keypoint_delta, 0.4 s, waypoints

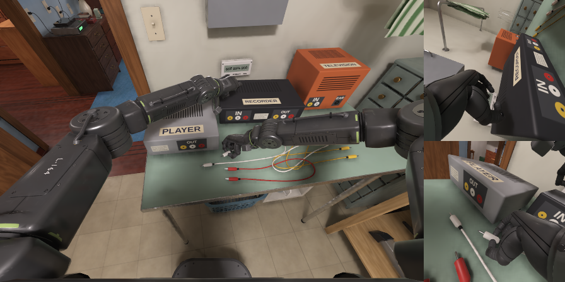R 59 520 369, -32 93 -21, -55 0 84, 1, tips 15 28 90, 15 48 91, 5 37 54, -8 33 49, -18 33 44. L 80 394 589, 17 78 60, -82 45 -35, 13, tips 14 -22 90, 14 -57 91, 5 -36 63, -8 -34 56, -18 -33 50. Base. Head 0 50. Camera 529, 0 77 64, 100 0 0

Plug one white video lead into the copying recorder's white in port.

R526481531473489496484492491t502515492i503486491m500501498r500501500l500501499 L500504499497503498504499501t500500500i500500500m500500500l500500500 B500500500 E500500
